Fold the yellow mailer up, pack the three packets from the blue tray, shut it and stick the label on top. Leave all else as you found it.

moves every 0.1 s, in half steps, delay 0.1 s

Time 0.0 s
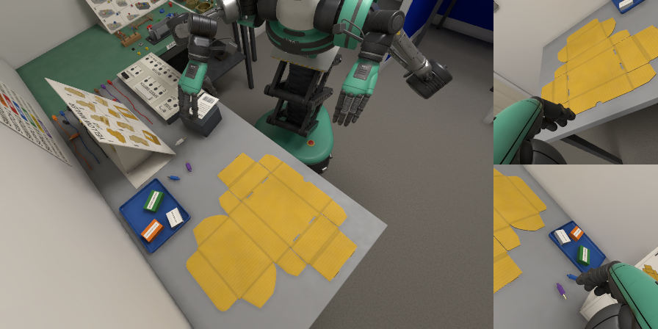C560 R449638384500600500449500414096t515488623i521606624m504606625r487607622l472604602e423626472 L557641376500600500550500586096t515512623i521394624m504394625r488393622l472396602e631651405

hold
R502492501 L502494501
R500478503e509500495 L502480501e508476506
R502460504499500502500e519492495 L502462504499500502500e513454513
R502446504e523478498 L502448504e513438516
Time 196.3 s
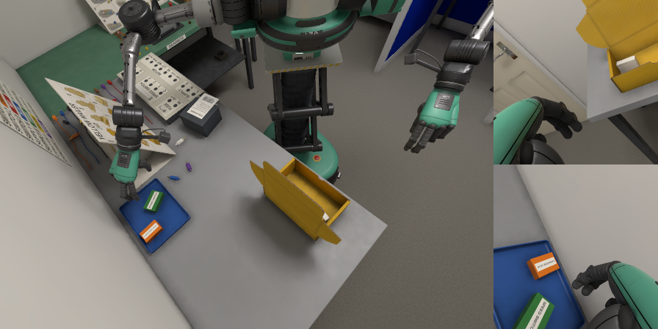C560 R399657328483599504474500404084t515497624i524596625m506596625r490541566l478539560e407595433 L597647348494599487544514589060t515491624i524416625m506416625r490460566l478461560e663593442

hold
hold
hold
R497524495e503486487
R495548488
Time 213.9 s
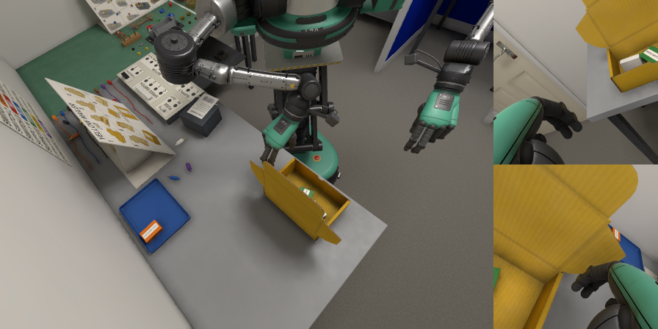C560 R504657349500600500423500436077t515501624i524592626m506593626r490540566l478539560e443588380 L597647348493599487543514589060t515491624i524416625m506416625r490460566l478461560e663593442

R407498527503498503500e420494559
R400498482505494504500
R397502459506494505500
R395500452503494505500
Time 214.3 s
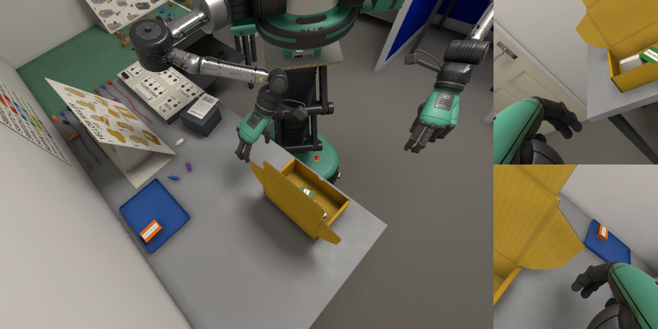C560 R484657349498600503425500434077t515501624i524592626m506593626r490540566l478539560e426587393 L597647348493599487543514589060t515491624i524416625m506416625r490460566l478461560e663593442

R397500449502494504500
R398498447502494504500
R400498446503492505500
R401500444503492505500
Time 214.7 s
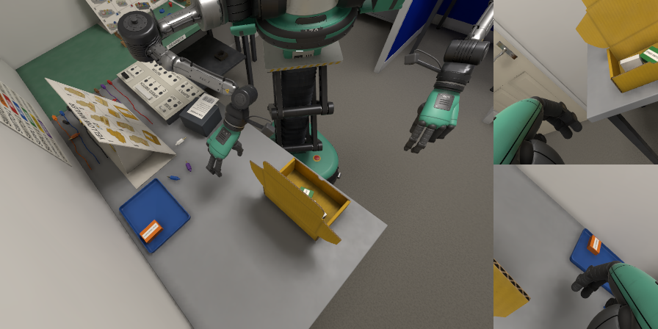C560 R462657338494600505429500430077t515501624i524592626m506593626r490540566l478539560e417588405 L597647348494599487543514589060t515491624i524416625m506416625r490460566l478461560e663593442

R402500442502494504500
R402500442503494503500
R404498441503492503500e493496515
R405498439502492504500e498494506
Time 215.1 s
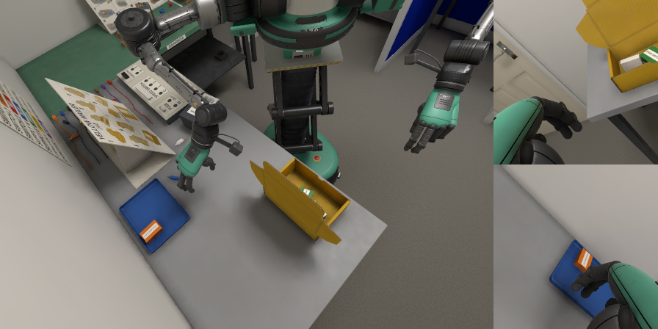C560 R441657326492599508433501426077t515501624i524592626m506593626r490540566l478539560e414589410 L597647348494599487543514589060t515491624i524416625m506416625r490460566l478461560e663593442

R406498438500494503500e504496493
R407502436502494504500
R407500433502492504500
R407500433502492504500
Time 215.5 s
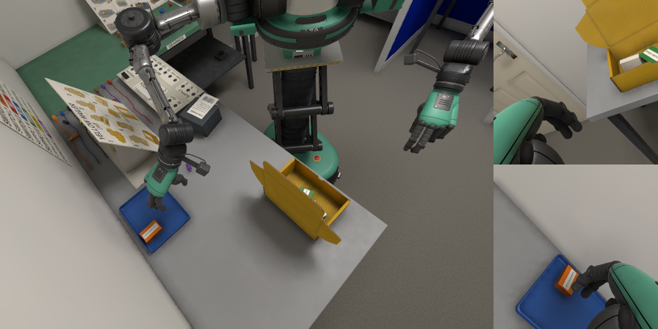C560 R421657313489599510437501423077t515501624i524592626m506593626r490540566l478539560e416589407 L597647348494599487543514589060t515491624i524416625m506416625r490460566l478461560e663593442

R409500435502492504500
R416500438500494503500
R448500459
R483500483497498503500
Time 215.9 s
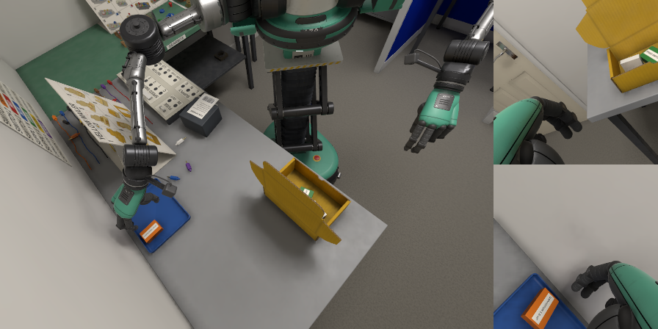C560 R404657302487599511440501420077t515501624i524592626m506593626r490540566l478539560e420590400 L597647348494599487543514589060t515491624i524416625m506416625r490460566l478461560e663593442

R500498497
hold
hold
hold
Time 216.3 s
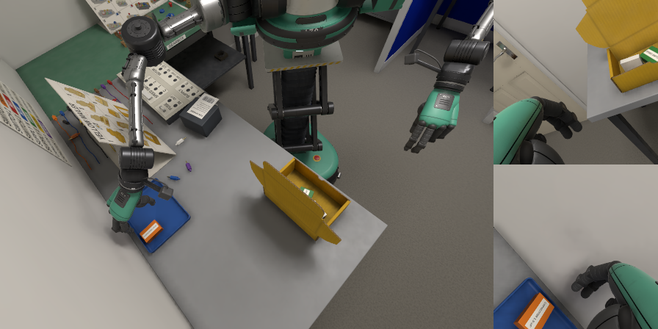C560 R404657301486598510440499420077t515501624i524592626m506593626r490540566l478539560e420590400 L597647348494599487543514589060t515491624i524416625m506416625r490460566l478461560e663593442

R501500498
R503500497
hold
hold
hold
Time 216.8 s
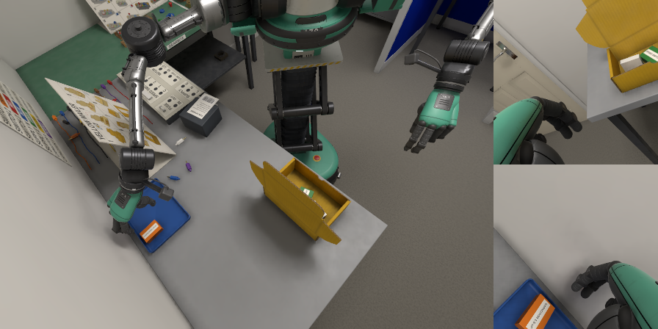C560 R404657301486598510440499420077t515501624i524592626m506593626r490540566l478539560e420590400 L597647348494599487543514589060t515491624i524416625m506416625r490460566l478461560e663593442

R495536496497506503500t500499500i500502500m500502500e509506489
R490572490492512506500e519520474
R489592485490516510500t500499500e527532468
R490586484488514508500
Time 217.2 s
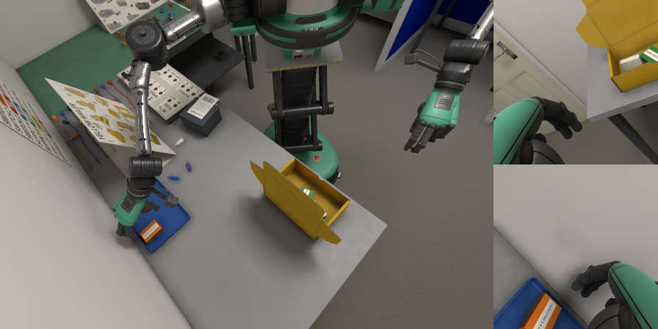C560 R403669299482598507435494424080t515500624i524594626m506594626r490540566l478539560e424594395 L597647348494599487543514589060t515491624i524416625m506416625r490460566l478461560e663593442

R492568491492508506500
R497546497
R500534500
R500532503
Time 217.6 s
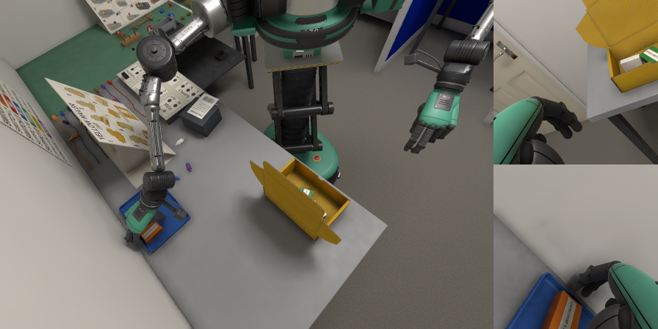C560 R402680298480598504433490427080t515500624i524594626m506595626r490540566l478539560e428600392 L597647348494599487543514589060t515491624i524416625m506416625r490460566l478461560e663593442

R505520504
R508508509
R513504513
R513504513501500498500i500498500m501498500
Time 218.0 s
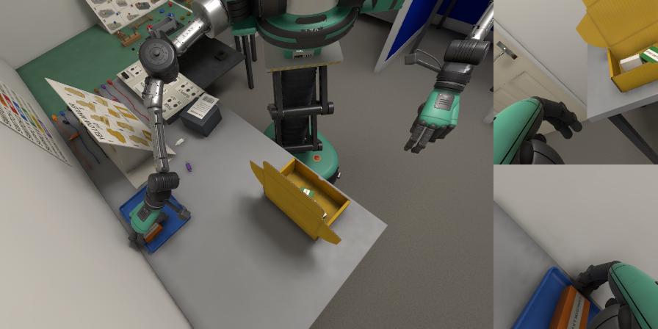C560 R403683299479598504433489427082t515499624i523596625m506596625r490540566l478539560e427600393 L597647348494599487543514589060t515491624i524416625m506416625r490460566l478461560e663593442

R506506508505502494500
R500508503510500490500i500497500
R499510502513500490500m500497500
R499514502512500489500i501496501m500496500
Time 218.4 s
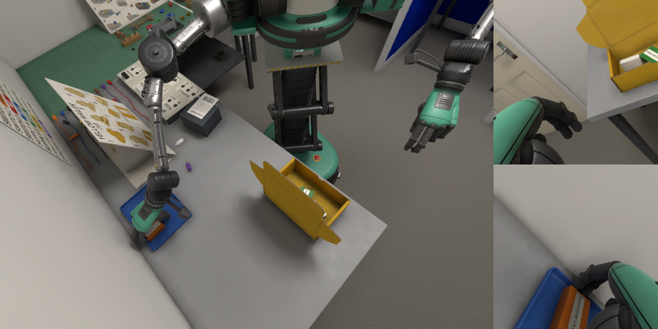C560 R404682300483598507432494427082t515499624i523596625m506596625r490540566l478539560e428600392 L598647348493599487543514589060t515491624i524416625m506416625r490460566l478461560e663593442

R499516502510500490500
Ri501496501m501496501
Ri501496501m501496501
Ri501496501m501495501
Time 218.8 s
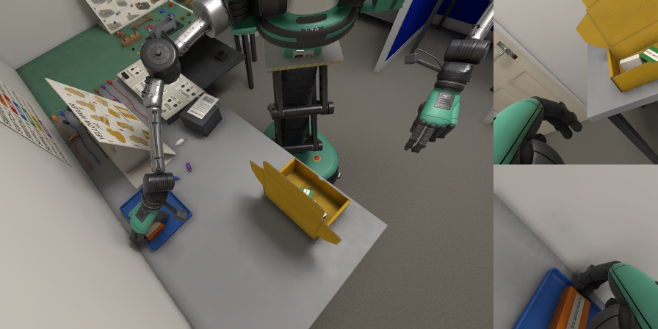C560 R404682299485599509432497427081t515499624i523595625m506596624r490540566l478539560e429601391 L598647348493599487543514589060t515491624i524416625m506416625r490460566l478461560e663593442

Ri501496501
R500512503m501495501
R499506502
R497500500i501495501m501498501
R498494499m500502500
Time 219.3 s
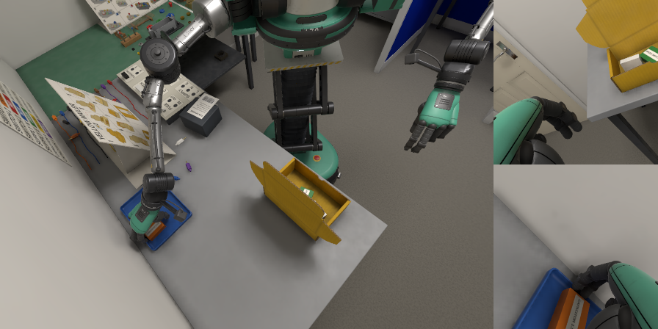C560 R403681299486598510432498427078t515499624i523594626m507591626r490540566l478539560e429601391 L597647348494599487543514589060t515491624i524416625m506416625r490460566l478461560e663593442

R502496504m500503500
R508498509
R508498512i501499500e493488505
R507498511
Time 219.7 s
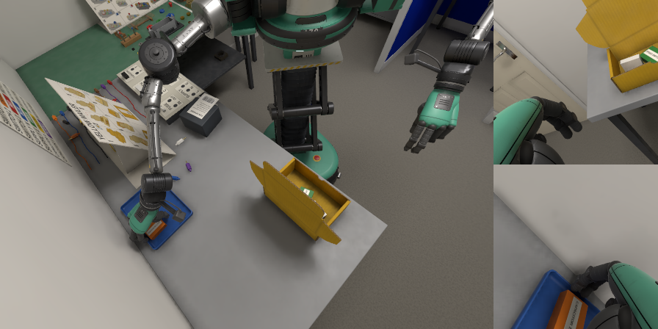C560 R404681300487598511432499427078t515499624i524592626m507594626r490540566l478539560e428599392 L597647348494599487543514589060t515491624i524416625m506416625r490460566l478461560e663593442

R508500509i500500499m499501500
R508500509
R505500507i499501499
hold
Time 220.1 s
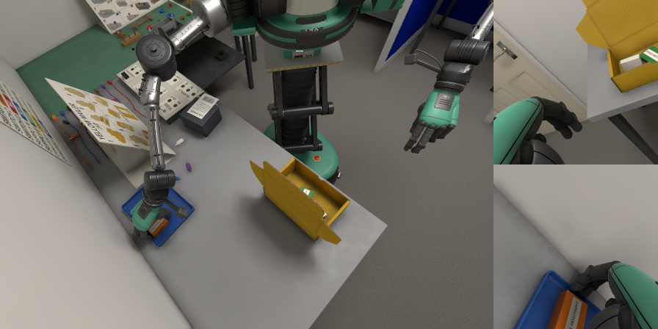C560 R406681302487598512432500427079t515499624i525592625m506594626r490540566l478539560e426598393 L597647348494599487543514589060t515491624i524416625m506416625r490460566l478461560e663593442

Ri499501500
Ri500501500
hold
hold
R499498502
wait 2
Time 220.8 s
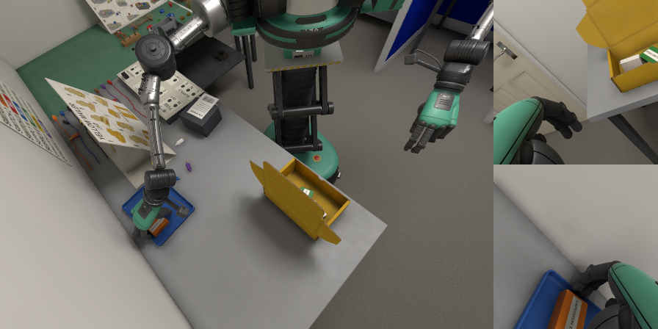C560 R406681302487598512432500427080t515499624i524594625m506594626r490540566l478539560e426598393 L597647348494599487543514589060t515491624i524416625m506416625r490460566l478461560e663593442

hold
R497496503
R493492505
R494494508
R497500510
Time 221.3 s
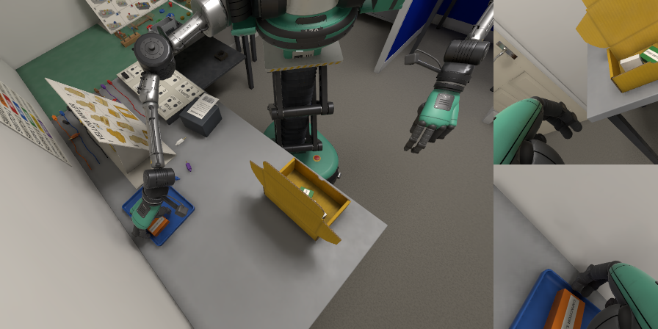C560 R405680303487598512432500427080t515499624i524594625m506594626r490540566l478539560e425598394 L597647348494599487543514589060t515491624i524416625m506416625r490460566l478461560e663593442

R501504511
R505502509
R508500509
R505498509
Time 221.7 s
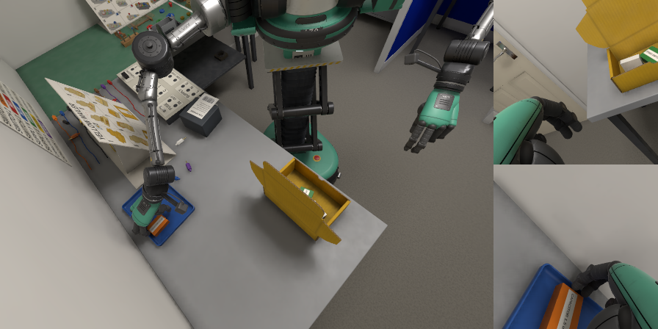C560 R405680305487598512432500427080t515499624i524594625m506594626r490540566l478539560e424597396 L597647348494599487543514589060t515491624i524416625m506416625r490460566l478461560e663593442

R507500511
R506500508
R506500505
hold
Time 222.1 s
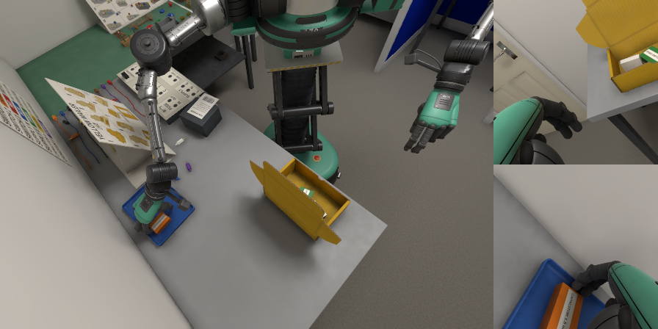C560 R407680307487598512432500427080t515499624i524594625m506594626r490540566l478539560e423597397 L597647348494599487543514589060t515491624i524416625m506416625r490460566l478461560e663593442

hold
hold
R501500493500488500500
R500504487500478500500
